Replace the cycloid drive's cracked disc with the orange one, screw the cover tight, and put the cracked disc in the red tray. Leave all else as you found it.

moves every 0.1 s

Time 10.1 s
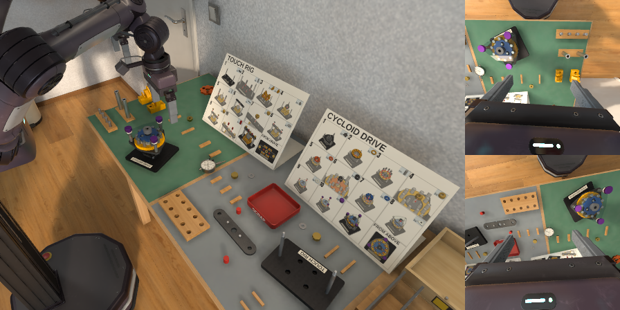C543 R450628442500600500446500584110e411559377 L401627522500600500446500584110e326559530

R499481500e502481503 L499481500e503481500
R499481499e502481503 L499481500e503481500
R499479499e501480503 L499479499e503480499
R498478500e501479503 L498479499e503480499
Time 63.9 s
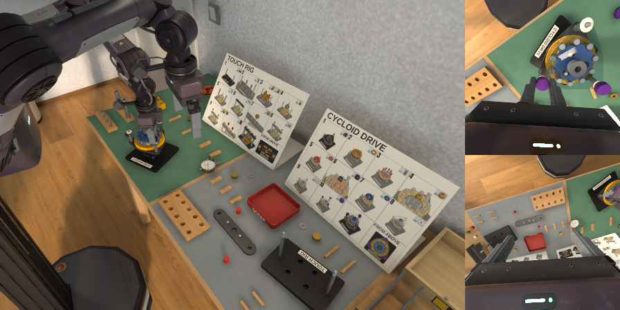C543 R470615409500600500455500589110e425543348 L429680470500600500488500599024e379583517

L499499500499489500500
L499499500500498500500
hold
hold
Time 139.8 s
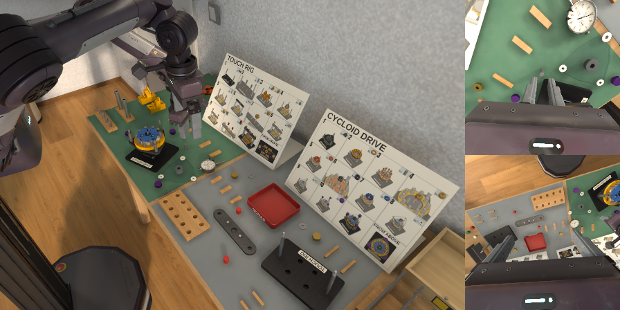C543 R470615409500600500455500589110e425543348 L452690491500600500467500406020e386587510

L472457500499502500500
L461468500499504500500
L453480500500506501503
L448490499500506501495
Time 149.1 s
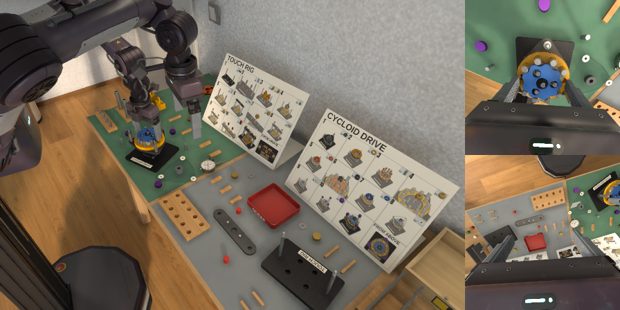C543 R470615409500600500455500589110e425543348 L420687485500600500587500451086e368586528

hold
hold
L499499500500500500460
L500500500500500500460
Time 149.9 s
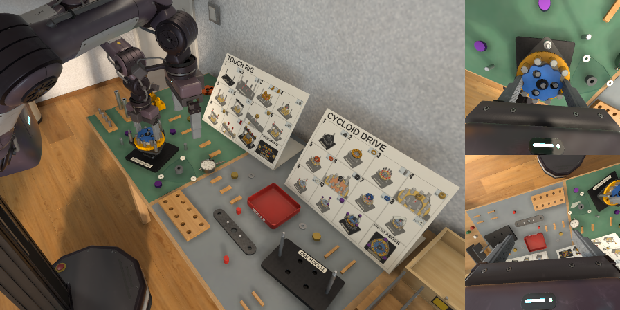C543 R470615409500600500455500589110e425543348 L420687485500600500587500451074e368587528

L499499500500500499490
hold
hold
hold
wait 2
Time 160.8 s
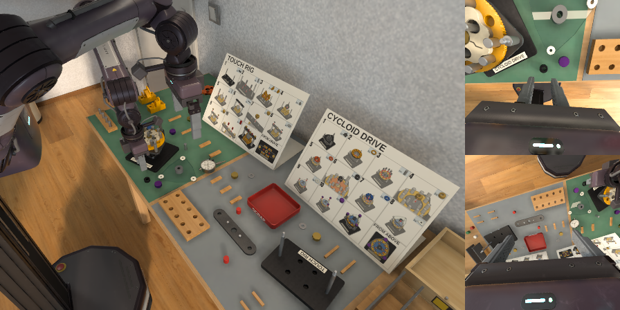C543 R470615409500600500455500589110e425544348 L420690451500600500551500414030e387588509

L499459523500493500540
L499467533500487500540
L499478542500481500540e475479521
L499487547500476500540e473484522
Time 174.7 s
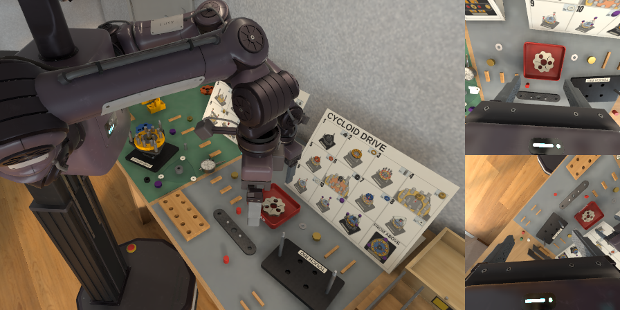C543 R507615352500600501505499600110e438543322 L531670422500600501561501421081e484579475

B486519536
B480527550
B477532558
B477533559
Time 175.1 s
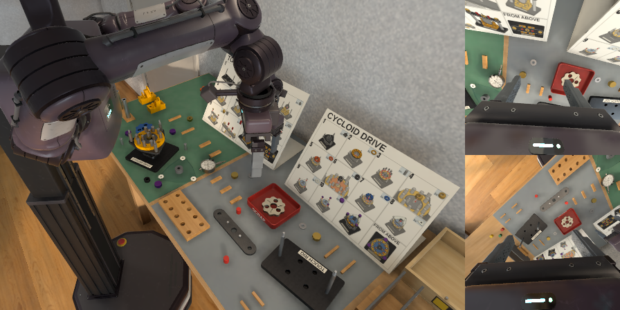C543 R507614386500600500489500599110e443543341 L520670458500600500573500431081e467579500

B480528551
B485520537
B492509518
hold
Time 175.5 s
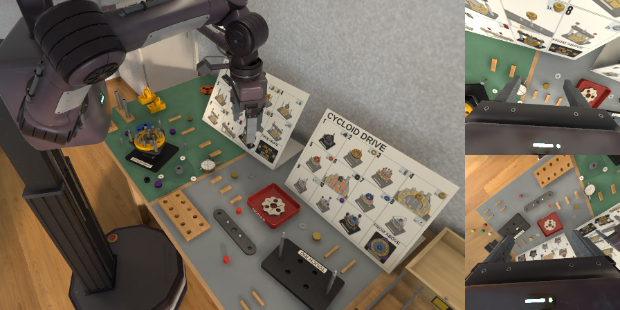C543 R504614405500600499480501598110e446544357 L510670477500600500579500438081e451579517

hold
hold
hold
hold
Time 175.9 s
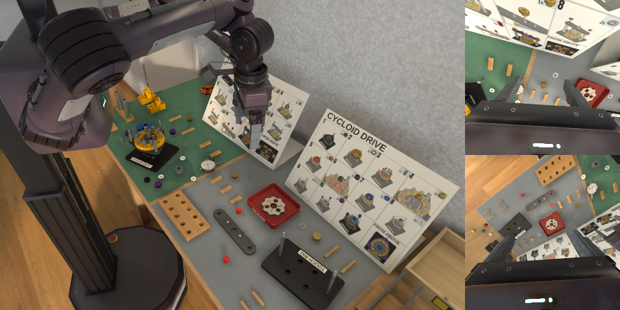C543 R506615403500600500481500598110e446543356 L511670475500600500579501438081e452579516

hold
hold
hold
hold
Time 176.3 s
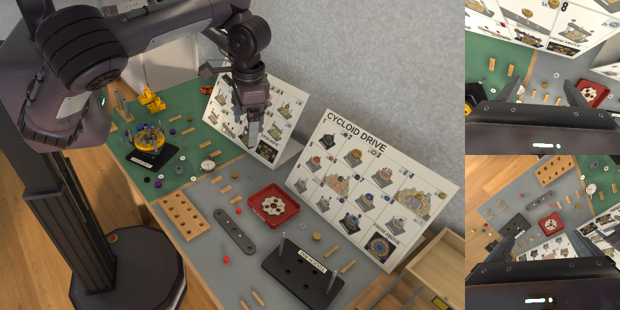C543 R505615403500600500481500598110e446543356 L511670476500600500579500438081e452579516

L490496508500502500511
L479492518500504500500
L468493528499506499500
L461497534500509500500
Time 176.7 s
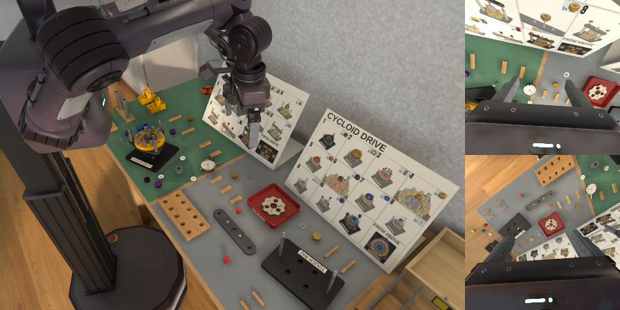C543 R505615403500600500481500598110e446543356 L501668485500600500574500433092e447577528

L458499536500510500500
L459499535500509500500
L459500535500509501500e469496537
L459500536500509501500e467495533
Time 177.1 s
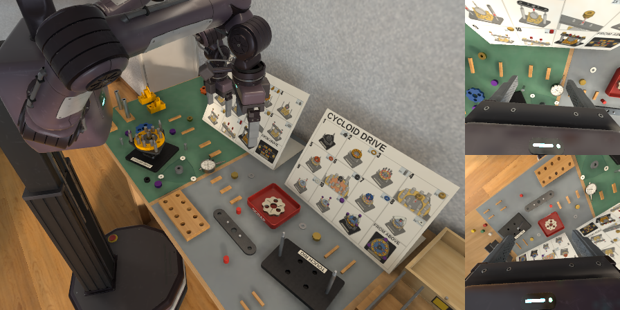C543 R505615403500600500481500598110e446544356 L483668500500600500563500422092e434575546

L460499536500509501500e464499533
L462499538500510500500
L467500543500510500500
L474500547500509501500
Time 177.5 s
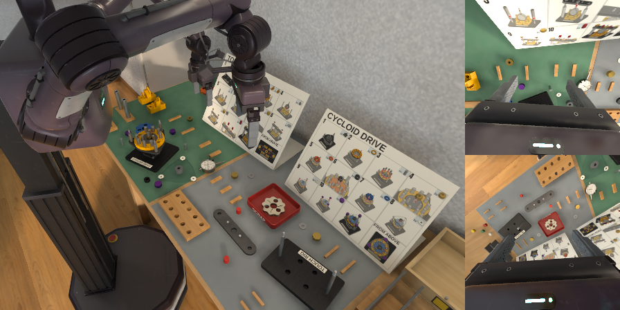C543 R505614403500600500481500598110e446543356 L468668518501600500551499414092e415576561

L482500549501509501500
L489499551501510500500e468507514
L495499552500510500500e473506510
L499499552500510500500e481505506
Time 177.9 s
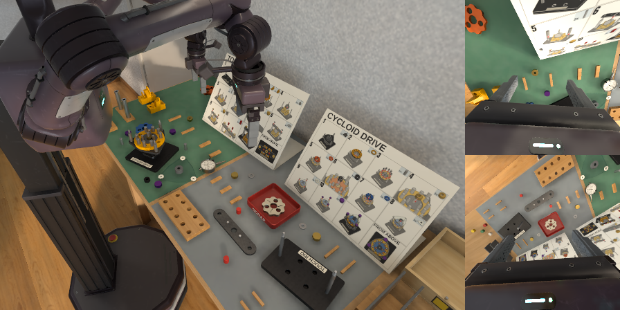C543 R505615403500600500481500598110e446543356 L464668541500600499538499407092e399580569

L501499552501510500500
L502499552501510500500
L502499553501510500500
L502499553501510500500
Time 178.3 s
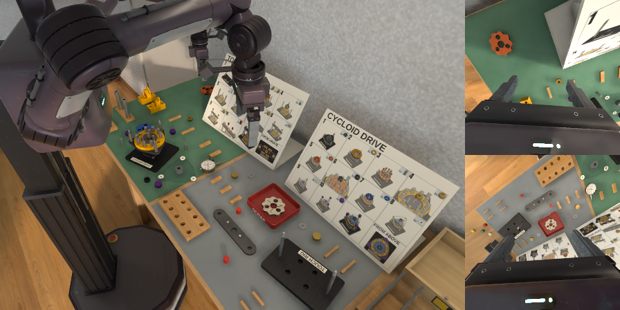C543 R505615403500600500481500598110e446544357 L466668565500600500523500403092e394582570

L502500552501510500500
L502502551501509500500e511496497
L503508550501510500500
L503516547501510499500e519506497
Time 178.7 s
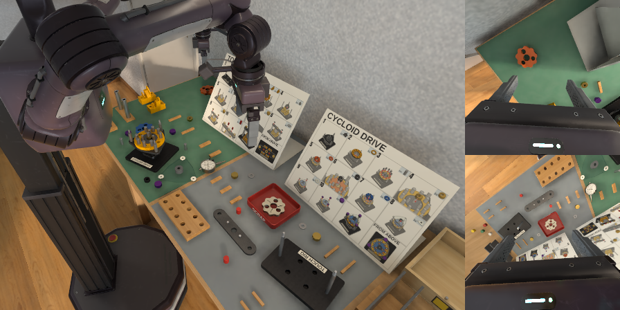C543 R505614404500600500481500598110e446544357 L467671588500600500508500400092e397582570

L501530537501506500500e520516498
L501541527500502500500e520523498
L501548514e518527498
L500549505e516529497
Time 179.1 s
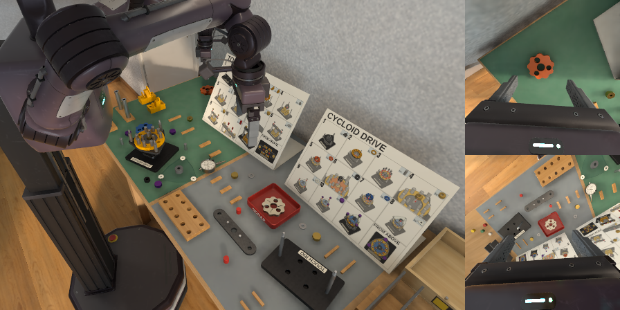C543 R505615404500600500481500598110e446544356 L467690599499600499505499400092e404591569

L499542500
L499533498
L499517497
L499504498
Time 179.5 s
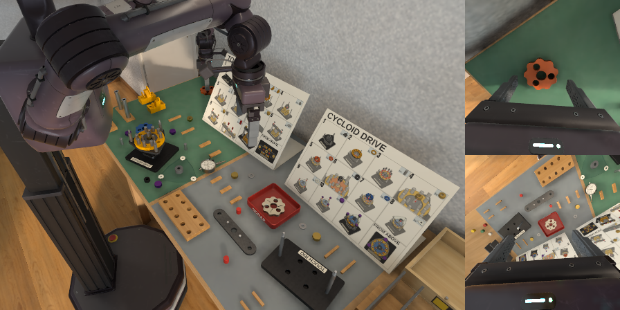C543 R505615404500600500481500598110e446544356 L467702599500600500505500400092e408598568

hold
hold
L500499498
hold
L499503499
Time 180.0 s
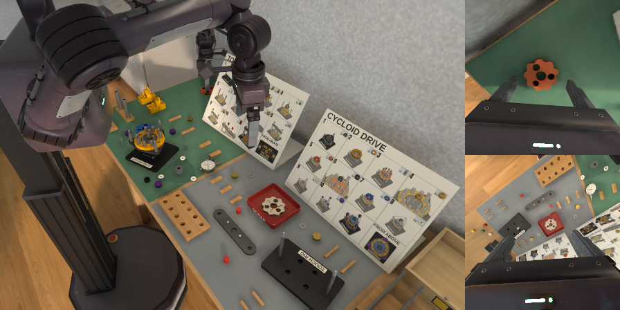C543 R505614404500600500481500598110e446543356 L468702599500600500505500400092e408598568

L499511501501499500500
L499518502501498500500
L499520501
L499515499
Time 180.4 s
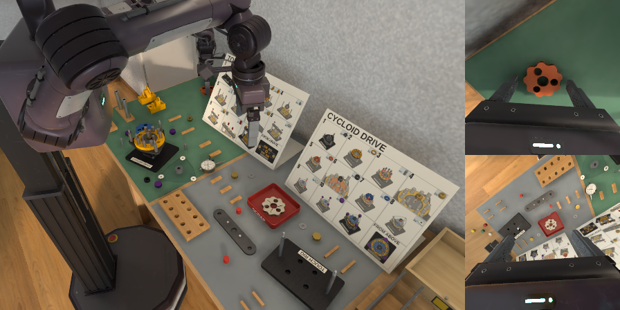C543 R505615404500600500481500598110e446543356 L468709600500600500506500400092e411602567

hold
hold
L499498498501500499460
L499499499500500499460
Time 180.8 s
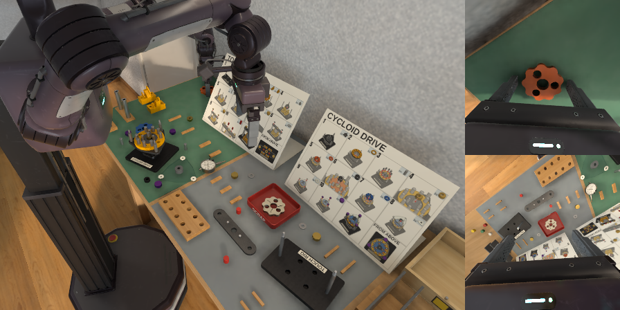C543 R505614403500600500481500598110e446543356 L468711600500600501506501400092e411603566

L499499499500500500460
hold
L499499499500500500460
L499498499500500500460
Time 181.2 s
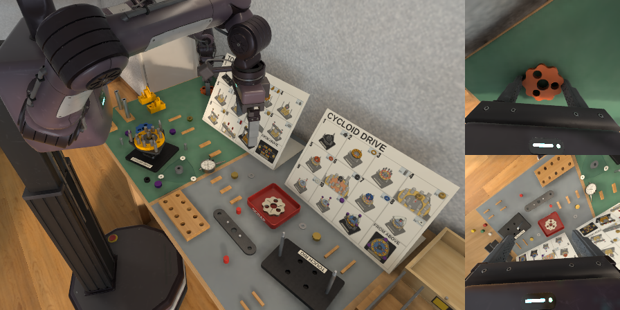C543 R505615404500600500481500598110e446543356 L468711600500600500506500400074e411603566

L498498499500500500490
L499499498500500500490
L499499498500500500490
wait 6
L499498498
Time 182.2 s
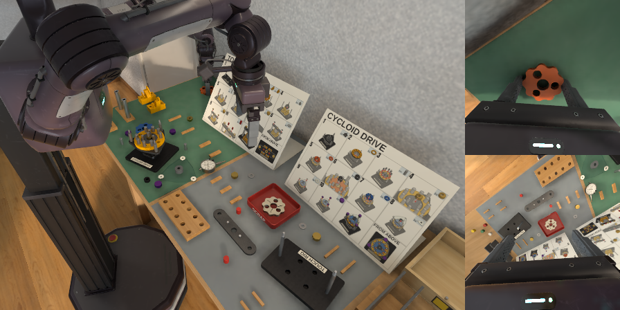C543 R505615404500600500481500598110e446543356 L468711600500600500506500400074e411603566

L499498497
hold
hold
hold
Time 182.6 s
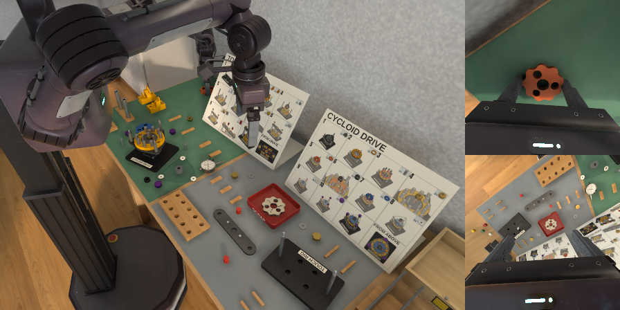C543 R505615404500600500481500598110e446543356 L468711599500600500506500400074e411603566

L499486499
L499472499
L498460498
L498453497
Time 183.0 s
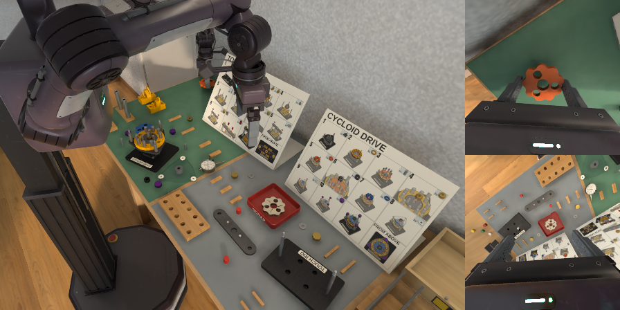C543 R505615404500600500481500598110e446543356 L468698599500600501506501400074e407598568

L499450495
L500450492
L501451488
L502453483
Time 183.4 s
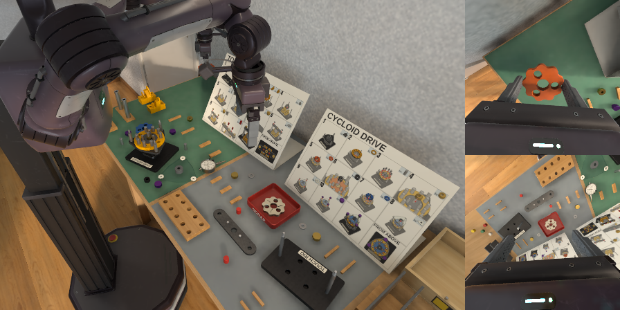C543 R505615404500600500481500598110e446543356 L468676596500600501506501400074e401591570

L503455478e496485499
L504457473e500476496
L504459469e503470494
L505461467e504469492
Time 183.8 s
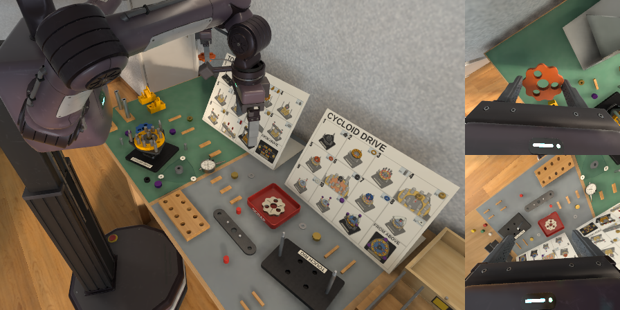C543 R505614404500600500481500598110e446543356 L470658584500600501506501400074e398581569

L504463465e504468490
L504464465e505468488
L505465465e506469486
L505467466e507471485
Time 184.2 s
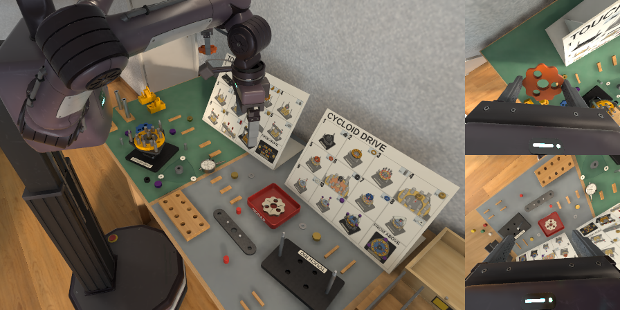C543 R505615403500600500481500598110e446544356 L473643569500600501506501400074e399567565

L504472472e507477487
L502479480e506484490
L501489489e504492494
Le504497497
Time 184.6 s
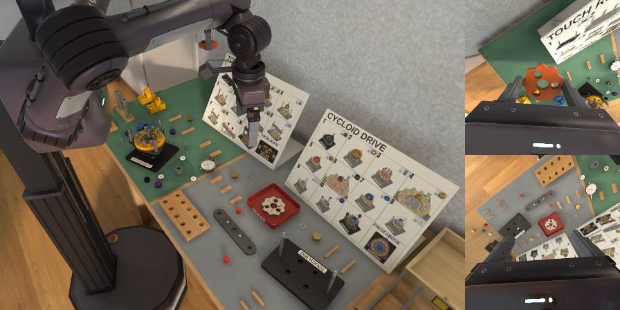C543 R505615403500600500481500598110e446543356 L474636562500600501507501400074e400560561

hold
hold
hold
hold
B497499503
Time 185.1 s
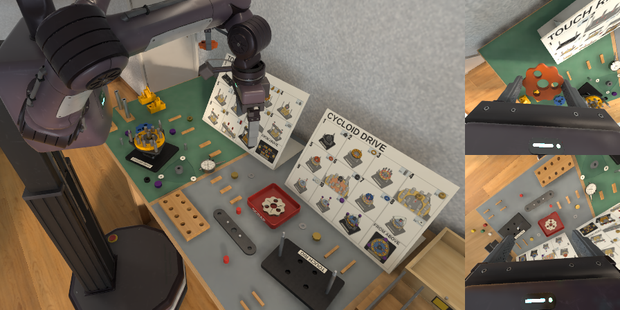C543 R505615403500600500481500598110e446543356 L474636562500600500506500400074e400560561

B487496511
B474491522
B461486532
L492495496 B452482539
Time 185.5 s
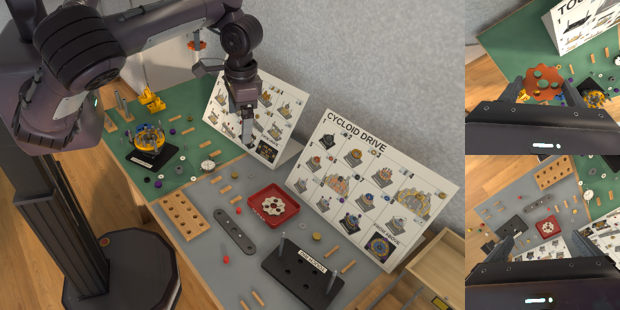C543 R499615407499600500474500597110e441543355 L458637563499600500512500401074e382560557

B446480543
B444480545
B447480544
B453482540
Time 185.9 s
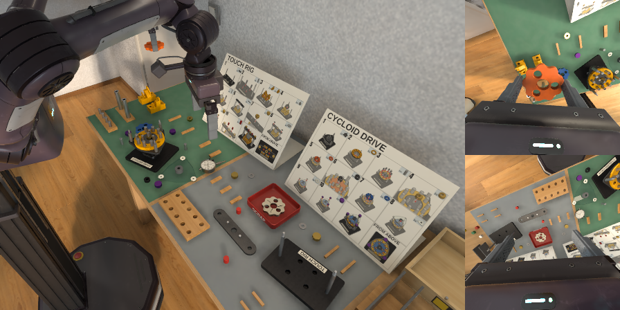C543 R479614408500600500462500592110e431543351 L417635558500600500526500403074e345560543

B462486533
B473490523
B486495512
hold
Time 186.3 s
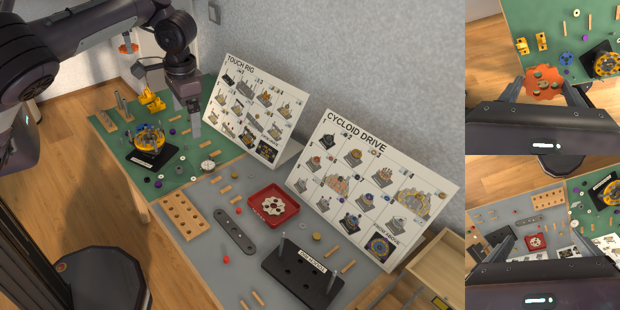C543 R470614409500600500455500589110e426543349 L397635553500600501533500406074e327560533

hold
hold
hold
hold
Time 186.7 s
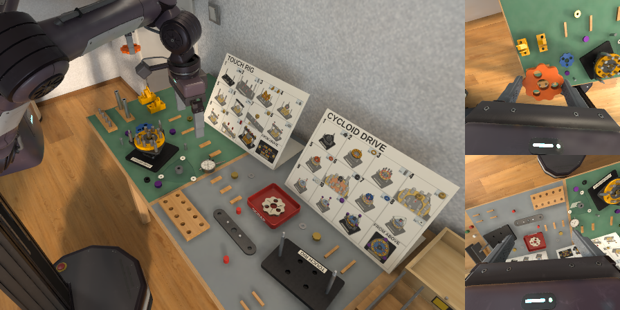C543 R471615411499600500455500589110e426543349 L399636555499600500533500406074e327560533

hold
hold
hold
hold
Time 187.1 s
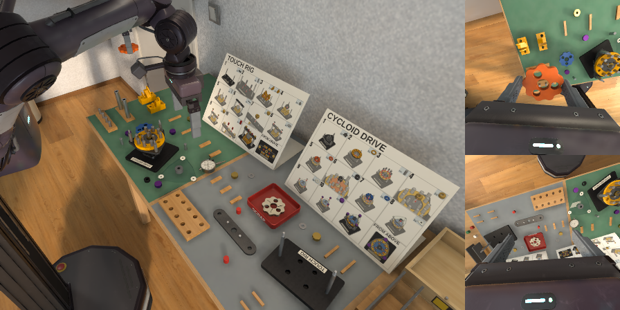C543 R470614410500600500455500589110e426543349 L398636554500600500533500406074e327560533

L501501497500499500500
L503506485500496500500
L506513471500492500500
L510518461500489500500
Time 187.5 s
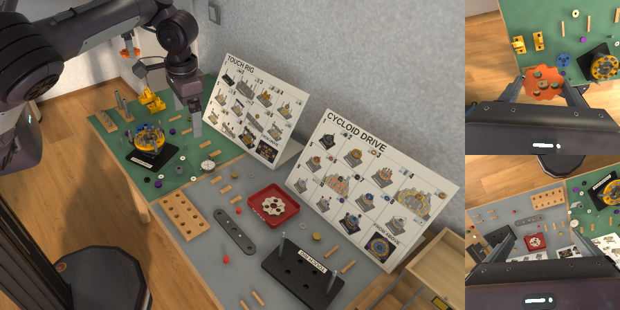C543 R470615410500600500455500589110e426543349 L399638550500600500537500407074e327561534

L514521457500488499500
L515523456500487500500
L514523456500487500500e521501499
L514523455500487499500e523501497
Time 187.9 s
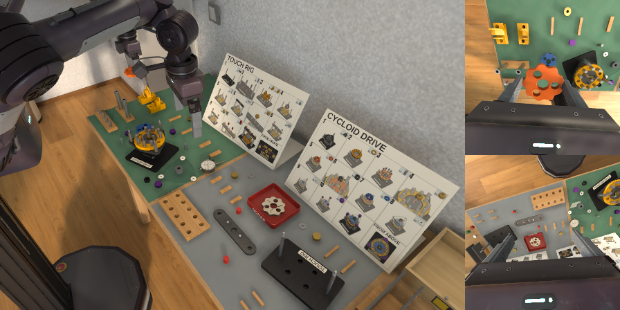C543 R470615410500600500455500589110e426543349 L405648532499600501554501416074e334563534

L513522455499487499500e526504497
L513522456499487500500e530505496
L514522456500487500500
L514523456500487499500
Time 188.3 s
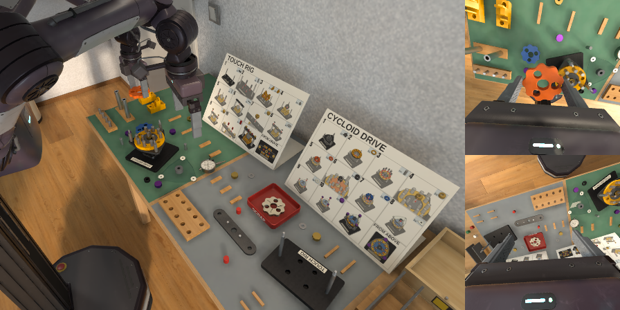C543 R470614410500600500455500589110e426543349 L412660510499600501571501430074e347565532

L513523456500487499500
L513522457500487500500
L513522458499488499500e537510484
L510524466499490499500
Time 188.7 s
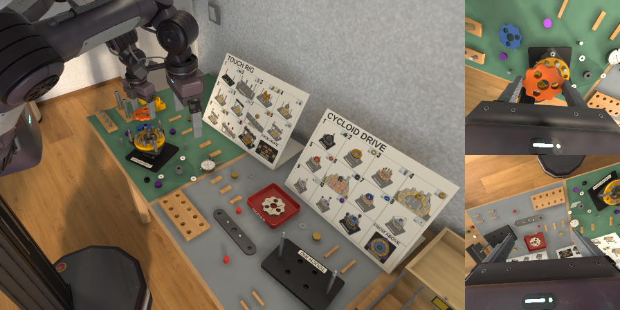C543 R471615410500600500455500589110e426543349 L419670491500600500583501445074e362569527

L506524476500493499500
L503521488500496500500
L500517497
L498510501
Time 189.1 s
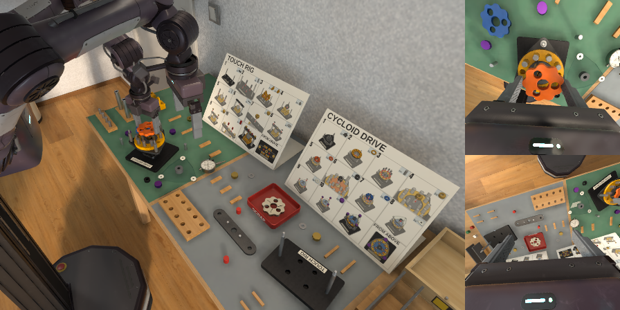C543 R471615409500600500455500589110e426543349 L421680484499600500587501451074e370575524

hold
hold
hold
hold
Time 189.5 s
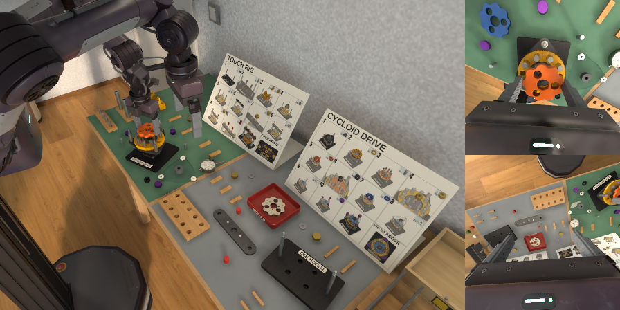C543 R470615410500600500455500589110e426543349 L421681485500600500587500451074e369575525

hold
L499499501
L499500501
hold
hold
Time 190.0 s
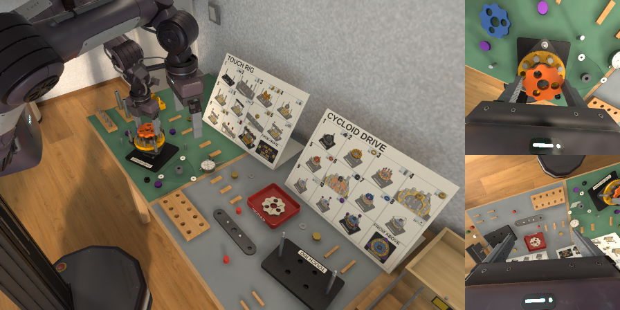C543 R470615410500600500455500589110e426543349 L421681485500600500587500451074e369575525

L499499500
hold
L499502500
L498508499500500499500
L498512499
L498513500
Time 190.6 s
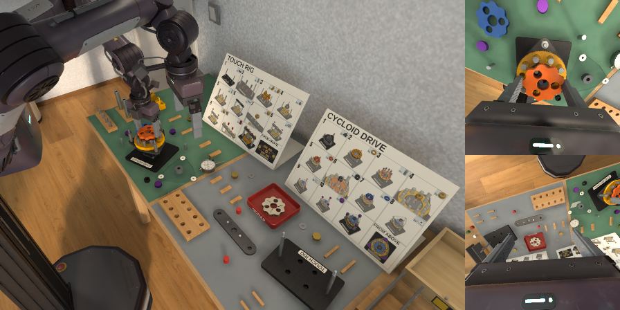C543 R470615410500600500455500589110e426543349 L421684485500600500587500451074e370577525

L499512500
L499512500
L499509500
hold
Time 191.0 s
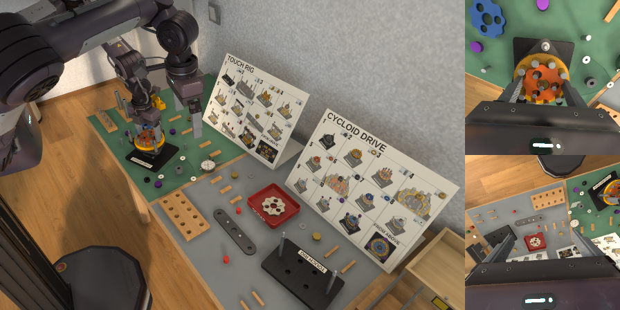C543 R471615410500600500455500589110e426543349 L421690485500600500587500451074e372580525

hold
L499500500500500500514
L499500500500500500512
hold
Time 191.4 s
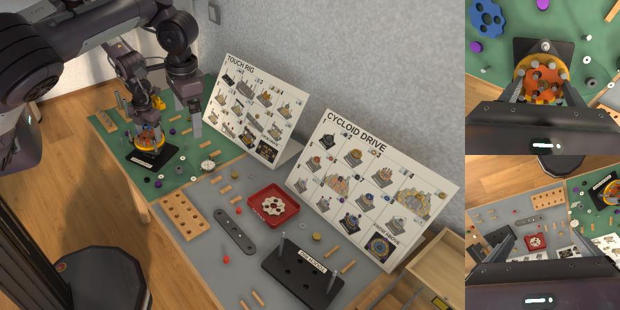C543 R470615410500600500455500589110e426543349 L421690485500600500587500451075e372580524

hold
hold
hold
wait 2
L499487500
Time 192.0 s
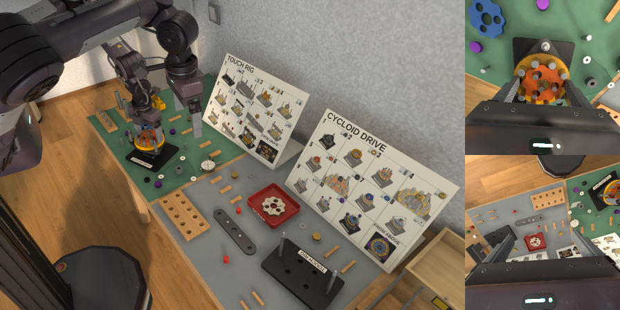C543 R470615410500600500455500589110e426543349 L421690485500600500587500451086e372580524

L499474499500500500460
L498466494500501500460e495480497
L498465485500504500460
L498476469500514500460
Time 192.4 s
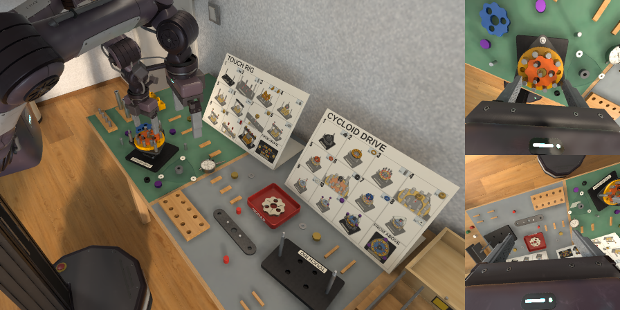C543 R470615410500600500455500589110e426543349 L421678483500600500586500450076e369573524

L498491455500523500470
L499503450500526500500
L498512450500526500500e530502468
L498524457500520500500
